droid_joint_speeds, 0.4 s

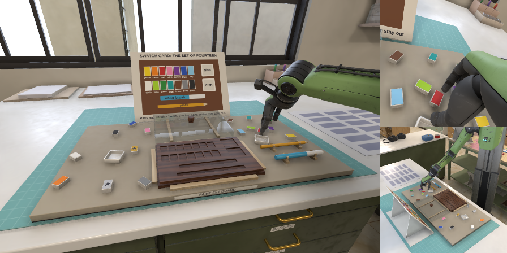R joints 0 32 90 -63 68, 485 -436 61, 17 5 -98, 53 -84 5, 23, tips 15 20 124, 15 74 125, 6 43 74, -10 40 66. Torso joints 885. Camera 178 117 337, 71 -55 -44, -60 -80 1

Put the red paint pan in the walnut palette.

[0.12, -0.05, -0.34, 0.25, 0.08, 0.75, 0.000, 0.000, 0.000, 0.000, 0.000, 0.000, 0.000, 0.000, 0.000, 0.000, 0.000, 0.000, 0.000]
